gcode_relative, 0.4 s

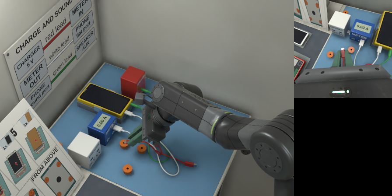R 585 -285 80, 59 20 -78, 31 -95 -2, 11. Camera 321 405 1089, 20 -63 -75, -95 -31 0

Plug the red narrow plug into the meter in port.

G91 G1 X28.3 Y-10.9 Z-21.9 A-0.2 B0.7 C-20.1 S0.0
